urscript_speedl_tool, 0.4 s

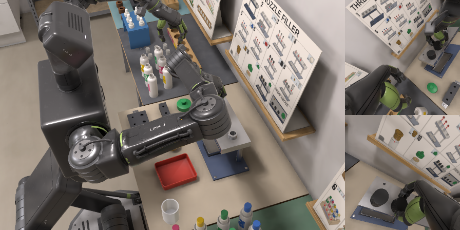R 82 933 918, -1 100 0, 99 1 11, 33, tips 15 21 124, 24 68 125, 7 69 125, -10 40 59, -21 40 53. L -46 835 1148, 0 100 0, -100 0 8, 46, tips 16 -16 124, 24 -77 126, 6 -77 125, -10 -40 66, -21 -39 60. Base. Camera 1151, -4 74 67, 100 5 0

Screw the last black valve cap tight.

speedl(in_tool([-0.004, 0.000, 0.000, -0.01, 0.01, 1.99]), a=5) # right
rq_move(207) # right
set_thumb([0.003, 0.002, 0.002]) # right
set_index([0.000, 0.000, 0.000]) # right
set_middle([0.000, 0.000, 0.000]) # right
set_ring([0.000, 0.002, -0.003]) # right
set_little([-0.001, 0.002, -0.003]) # right
speedl(in_tool([0.000, 0.000, 0.000, 0.00, 0.00, 0.00]), a=5) # left
rq_move(133) # left
set_thumb([0.000, 0.000, 0.000]) # left
set_index([0.000, 0.000, 0.000]) # left
set_middle([0.000, 0.000, 0.000]) # left
set_ring([0.000, 0.000, 0.000]) # left
set_little([0.000, 0.000, 0.000]) # left
set_base([0.000, 0.000, 0.000])
